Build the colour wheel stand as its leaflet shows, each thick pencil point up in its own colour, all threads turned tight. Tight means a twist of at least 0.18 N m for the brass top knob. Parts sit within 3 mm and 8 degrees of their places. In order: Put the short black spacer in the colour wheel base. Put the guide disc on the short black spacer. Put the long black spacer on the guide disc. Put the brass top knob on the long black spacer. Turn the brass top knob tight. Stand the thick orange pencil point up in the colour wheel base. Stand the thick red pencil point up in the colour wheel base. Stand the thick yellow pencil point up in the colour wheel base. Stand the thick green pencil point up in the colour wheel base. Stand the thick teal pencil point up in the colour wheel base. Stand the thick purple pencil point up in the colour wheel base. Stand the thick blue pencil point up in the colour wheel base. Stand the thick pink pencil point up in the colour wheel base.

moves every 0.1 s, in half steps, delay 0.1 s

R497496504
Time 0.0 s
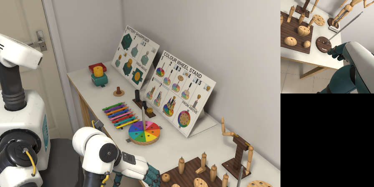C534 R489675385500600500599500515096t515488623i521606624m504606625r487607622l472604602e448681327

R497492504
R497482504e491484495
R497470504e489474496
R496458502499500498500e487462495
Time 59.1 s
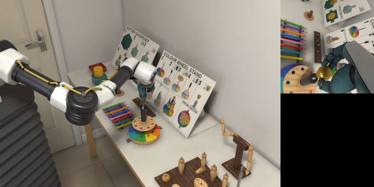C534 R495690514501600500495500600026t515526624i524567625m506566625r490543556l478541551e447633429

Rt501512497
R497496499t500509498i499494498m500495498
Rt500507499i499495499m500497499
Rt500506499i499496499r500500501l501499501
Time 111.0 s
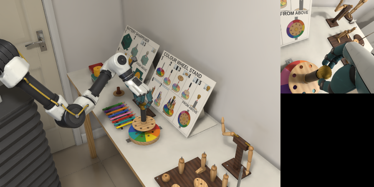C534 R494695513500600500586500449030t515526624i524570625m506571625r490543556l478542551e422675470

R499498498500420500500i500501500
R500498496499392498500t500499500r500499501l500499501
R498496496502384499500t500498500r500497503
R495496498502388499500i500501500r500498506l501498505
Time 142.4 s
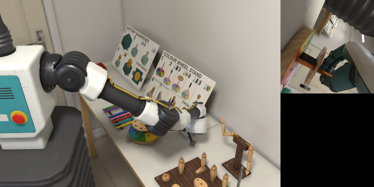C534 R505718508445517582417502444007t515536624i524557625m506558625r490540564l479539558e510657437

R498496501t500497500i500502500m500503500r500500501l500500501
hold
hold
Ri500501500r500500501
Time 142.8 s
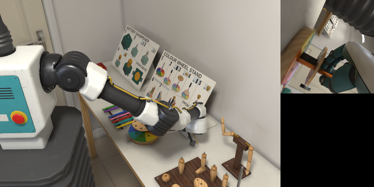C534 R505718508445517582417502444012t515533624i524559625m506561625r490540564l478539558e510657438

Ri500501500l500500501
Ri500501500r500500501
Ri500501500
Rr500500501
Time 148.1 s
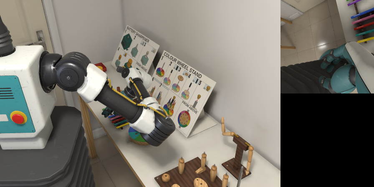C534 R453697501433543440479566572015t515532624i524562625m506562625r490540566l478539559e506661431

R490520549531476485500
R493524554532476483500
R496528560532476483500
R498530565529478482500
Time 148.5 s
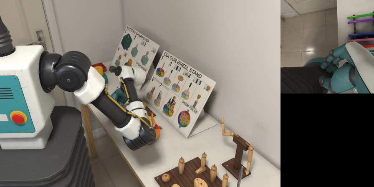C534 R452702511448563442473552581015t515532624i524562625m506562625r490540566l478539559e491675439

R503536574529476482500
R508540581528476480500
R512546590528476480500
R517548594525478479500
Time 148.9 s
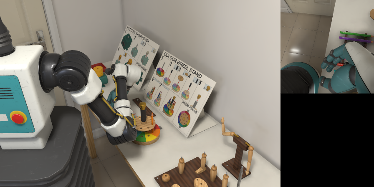C534 R454711526466579449464540585015t515532624i524562625m506562625r490540566l478539559e474681452

R520550597523478478500
R522552596521480479500
R522554592517484481500
R521550581515486481500
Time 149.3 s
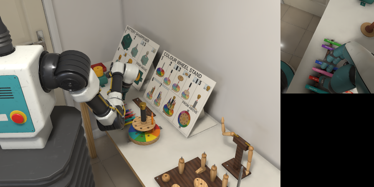C534 R459722546484589457457533584015t515532624i524562625m506562625r490540566l478539559e462679468

R520542559513490485500
R516534539508494489500
R509520518
R503506507503500496500
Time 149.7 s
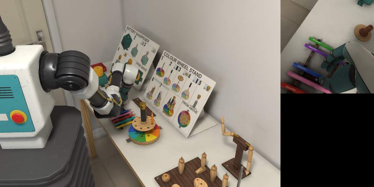C534 R462731558495592461454532583015t515532624i524562625m506562625r490540566l478539559e458673480

R500498500
R499498498502500499500
hold
hold
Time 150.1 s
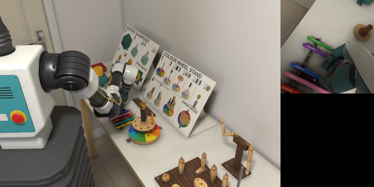C534 R463731558495592462454532583015t515532624i524562625m506562625r490540566l478539559e458673481

R499496498
R500496496
R503502492502502499500
R508510489503504501500
R508516489
R506520488
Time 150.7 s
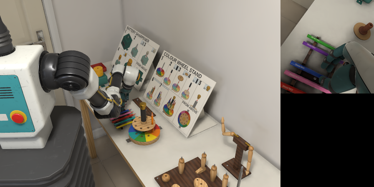C534 R464732557495593463455531584015t515532624i524562625m506562625r490540566l478539559e458674480

R502518490
R501512493
hold
hold
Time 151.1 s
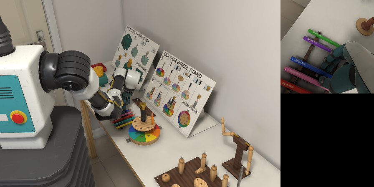C534 R465736556494593463455530584015t515532624i524562625m506562625r490540566l478539559e459674479

R499498498t500505500i500495500m500495500
hold
Ri500495500m500495500
Rt500504500i500495500m500495500
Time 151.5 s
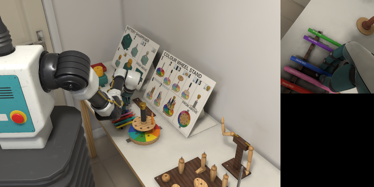C534 R465737556494593463455530584008t515535624i524558625m506558625r490540566l478539559e459674479

Rt500502499i500499499m500499499r500500499
Rm500500499l501500499
Ri499500499r500501498
Rl501501498
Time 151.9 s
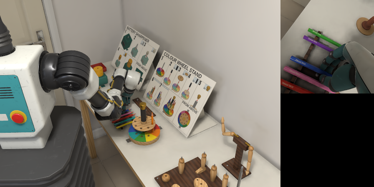C534 R465737556494593463455531584007t515535624i524557625m507557625r490540565l479539559e459674479

hold
hold
hold
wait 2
R498496496
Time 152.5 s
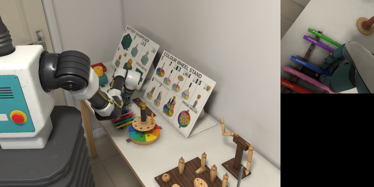C534 R465737556494593463455530584007t515535624i524558625m507557625r490541564l479540557e459674479

hold
hold
hold
R499490498505500502500
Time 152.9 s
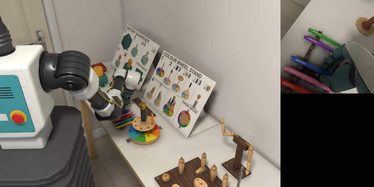C534 R465737556494593463455530584007t515535624i524558625m507557625r490541564l479540557e459674478

R499482498512500506500
R499482498521500512500
R497484499530500517500
R496488500534500519500
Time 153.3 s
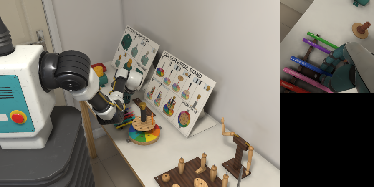C534 R465735556489596473454519587007t515535624i524558625m507557625r490541564l479540557e462676474

R493490503536500520500
R493494508536498520500
R489498510534498519500
R490504511528500516500
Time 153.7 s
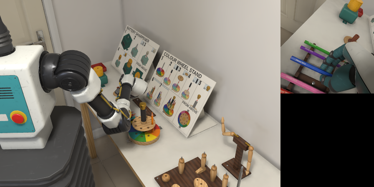C534 R463733558476597497452491587007t515535624i524558625m507557625r490541564l479540557e468680464

R488510512521500512500
R493512508
R495510503
R497506499
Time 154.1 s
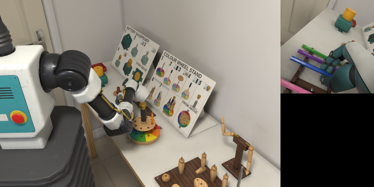C534 R462736561470595509453477585007t515535624i524558625m507557625r490541564l479540557e470680462

hold
hold
hold
Rt500501500
Rt500501500i500499500
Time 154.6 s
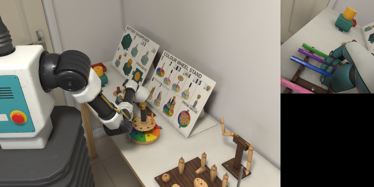C534 R461737561470595509453477585007t515535624i524558625m507557625r490541564l479540557e470680462

R499496498500502500500t500498500i500502500m500502500
Rt500498500i500503500m500503500
R497496499
R497494499m500502500r500500501l500500501
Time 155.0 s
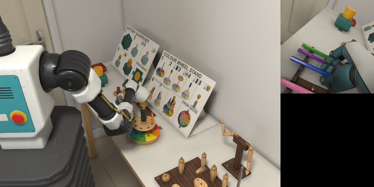C534 R462737561470595509454477586010t515534624i524559625m507559625r490541564l479540557e470680462

R500480496498500496500i500501500
R502468490493500490500t500499500i500501500m500501500r500500502
R503466483489500481500m500501500l500499501
R503472479484500477500
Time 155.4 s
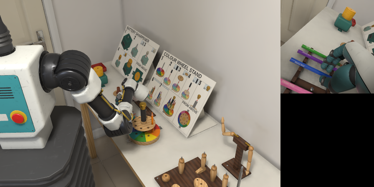C534 R462734560472596507453480586013t515533624i524561625m507561625r490541565l479540558e470680461

R504478476481500469500
R507482477480498468500
R505488478480498468500
R505494478482498471500
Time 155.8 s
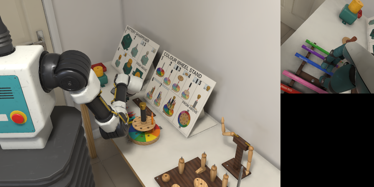C534 R464730555491599495451500587014t515532624i524561625m507562625r490541566l479539559e465682460

R504502480484500477500
R506508484490500483500
R502508490494500492500
hold
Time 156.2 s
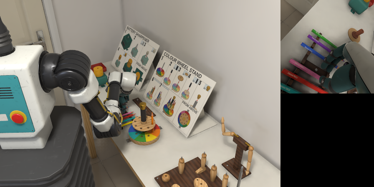C534 R466730551507599485452517586014t515532624i524561625m507562625r490541566l479539559e459683462

R497498499499500498500
hold
hold
hold
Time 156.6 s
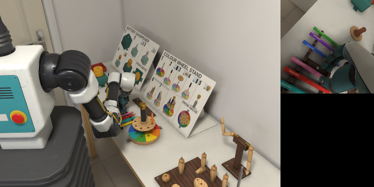C534 R466731551509598483453519586014t515532624i524561625m507562625r490541566l479539559e458683462

R500504500
R502514499500502500500
R503520496
R502520495500502500500
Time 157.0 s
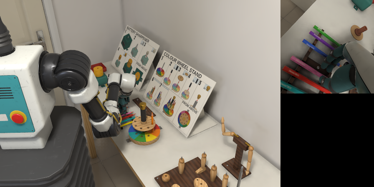C534 R467733551509598483453519586014t515532624i524561625m507562625r490541566l479539559e458683462

R500516496
R500512496
R499506498
hold
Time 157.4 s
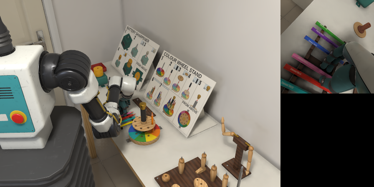C534 R467737550509598483454519587014t515532624i524561625m507562625r490541566l479539559e458683461

R499498498
Rt500505500i500496500m500495500
hold
Ri500496500m500495500
Rt500499500i500496500
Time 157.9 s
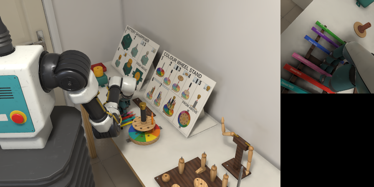C534 R467737550509598483454519587008t515535625i524558625m507558625r490541566l479539559e458683461

Ri500495500m500501500
Rt501504499i500500499m500499500r500500499
Ri500502500l500500499
Rr500500498
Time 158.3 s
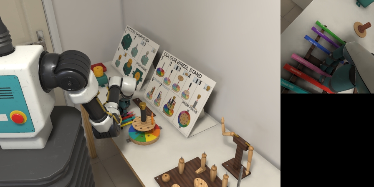C534 R467737550509598483454519587007t515535625i524556625m507557626r490541566l479539559e458683461

Rt500503499
Ri500499500m499498499l500500499
hold
hold
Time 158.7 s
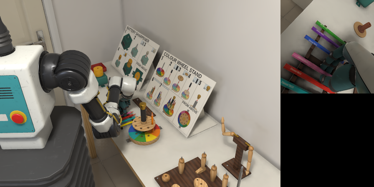C534 R467737550509598483454519587007t515535624i524557625m506557626r490541564l478539558e458683461

hold
R497490499505500502500
R497482499511500504500
R496480502520498508500
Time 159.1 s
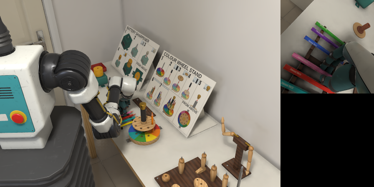C534 R467736550508599485454517587007t515535624i524557626m506557626r490541564l478539558e459683461

R495482507527498514500
R492488511531496518500
R488494517531496518500
R488502517524498513500
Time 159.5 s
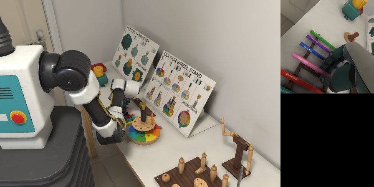C534 R466733553498600503451496587007t515535624i524557626m506557625r490541564l478539558e463684454

R489510514515500508500
R491512509
R495510503
hold
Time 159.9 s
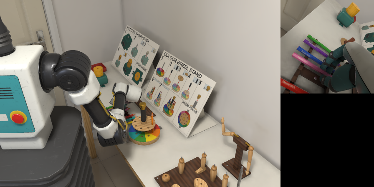C534 R464736556493599513451486586007t515535624i524557626m506557625r490541564l478539558e464684452

R500500500
hold
hold
hold
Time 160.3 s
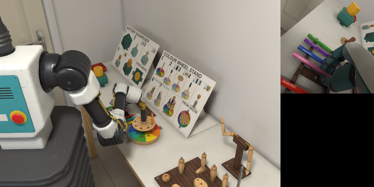C534 R464736556493599513451486586007t515535624i524557626m506557625r490541564l478539558e464684453

Rt500501500m501500500
Rt501500500i500500501m500499500
Rt500498500i500502500m500502500
Rt500497500i500504500m499504500
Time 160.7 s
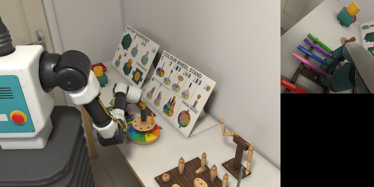C534 R464736556493599513451486586008t515535625i524558626m506557626r490541564l478539558e464684453

hold
R497494499498502501500t500499500m500502500
R500482496494502501500
R503470492488500499500i500501500m500502500
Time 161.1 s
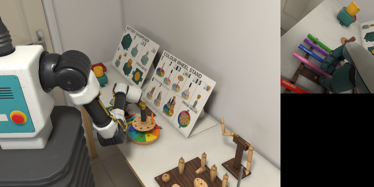C534 R464736556493599512452486587014t515532624i524561626m506560625r490541564l478539558e464684453

R506466490479500497500m500502500r500500501l500500501
R509474487470502497500
R511480486462502499500r500500502l500500502
R512486483459502498500
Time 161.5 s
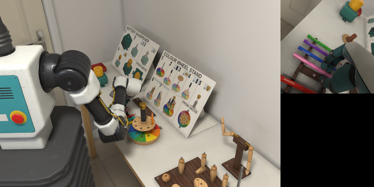C534 R466731553494600496453501588015t515532624i524562626m506562625r491541565l478539558e465683456

R512490483460500499500
R511494481463500498500l501500500
R510502484470500499500
R506508486479500499500
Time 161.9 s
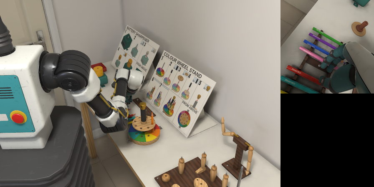C534 R469730549495595470453525585015t515532624i524562626m506562625r491541566l479539560e465680466

R504508489
R500502496497500499500
hold
R497496499
hold
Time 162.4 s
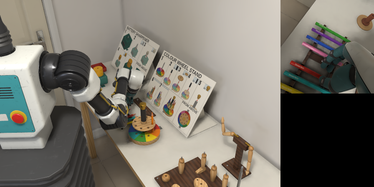C534 R469731547495593463453530583015t515532624i524562626m506562625r491541566l479539559e465678469

R500500496500502500500
R501508493
R504516489499504498500
R502518490
R501516493
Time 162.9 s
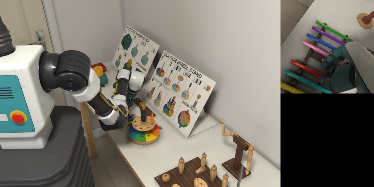C534 R470733546495593463455531584015t515532624i524562626m506562625r491541566l479539559e465679468

R501514493
R500508496
R501502497
hold
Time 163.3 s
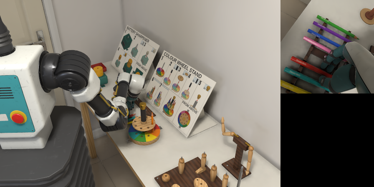C534 R471737545495593463455531584015t515532624i524562626m506562625r491541566l479539559e465679467

R499498498m501500500
Rt500505500i500493499m500495500
hold
Rt500505500i500494500m500495500
Rt500500499i499500500m500495500
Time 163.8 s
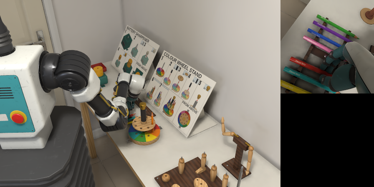C534 R471737545495593463455531584007t515535625i524557625m506558625r491541566l479539559e465679467

Rt500503499i499499500m500499500
Rr500500499l500500499
Ri500498499m500501499r500500498
Rl500500498
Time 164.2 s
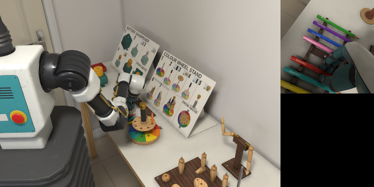C534 R471737545495593463455531584007t515535625i524557626m506557626r491541566l479539559e465679467

hold
hold
R497482499
R499468498499500498500
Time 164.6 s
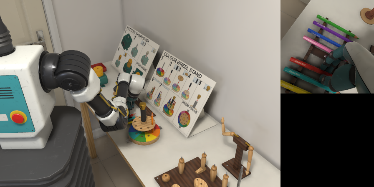C534 R471737545495593463455531584007t515535625i524557625m506558625r491541564l479539557e465679467

R505454497502504490500
R508450494503510483500
R512444492505514473500
R514444491505516469500
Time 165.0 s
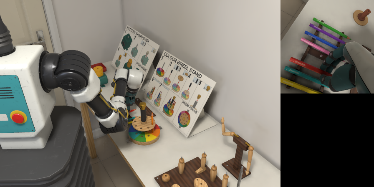C534 R472728544501593465462533586007t515535625i524557625m506558625r491541564l479539557e465680465

R516444492503518465500
R516448492503518465500
R516452492502518463500
R515458490502518463500
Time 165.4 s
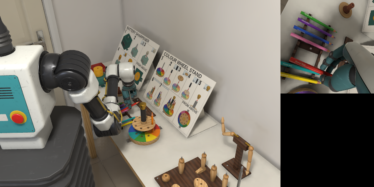C534 R477718543518592466481537591007t515535625i524557625m506558625r491541564l479539557e459682463

R515460490500518462500
R515462490500516462500
R515464490500516462500
R514468489500518462500
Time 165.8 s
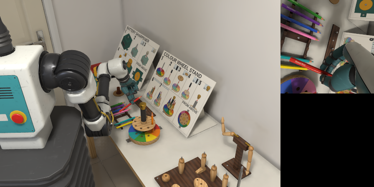C534 R481710541537586464502538592007t515535625i524557625m506558625r491541564l479539557e450683464

R514470487500518462500
R514474487498518463500
R515476486498518463500
R515478486498518463500
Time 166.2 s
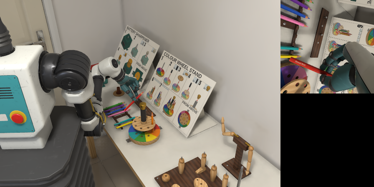C534 R485704538552574457523536590007t515535625i524557625m506558625r491541564l479539557e442683465

R515480484498518463500
R515484484496518464500
R516486483496518464500
R515488481496518464500
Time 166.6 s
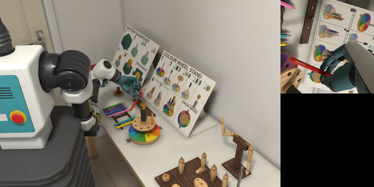C534 R489700535563559449543529586007t515535625i524557625m506558625r491541564l479539557e438683465

R515490481494520465500
R515492480493520463500
R517492481493520463500
R516494479494520465500
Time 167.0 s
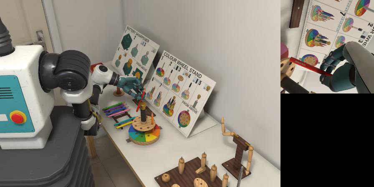C534 R492698531567540438560519578007t515535625i524557625m506558625r491541564l479539557e438682465

R516496479495520467500
R516500477492520466500
R515504475492520466500
R515504475493520468500
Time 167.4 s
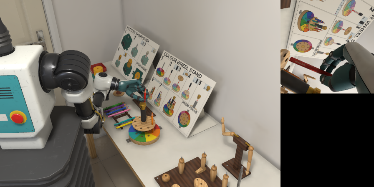C534 R496698527565521427573506568007t515535625i524557625m506558625r491541564l479539557e441682467

R514506478493518472500
R511508481493516477500
R508512485496512482500
R504512489498508487500
